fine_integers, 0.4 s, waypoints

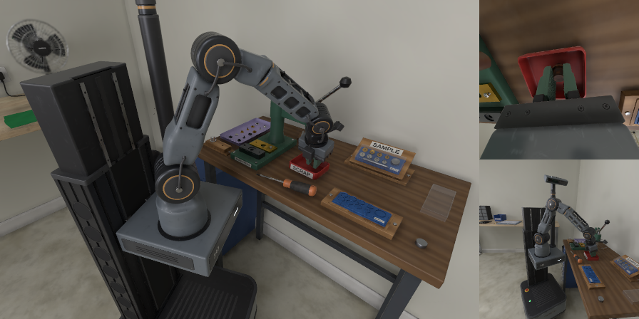R 403 299 879, 5 34 -94, 89 -44 -12, 17. Base. Camera 400 -472 1345, -27 80 -53, 95 32 -1
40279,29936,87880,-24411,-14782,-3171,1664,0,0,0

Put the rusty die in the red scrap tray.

40278,29946,87918,-24400,-14788,-3187,2964,-4,0,-3
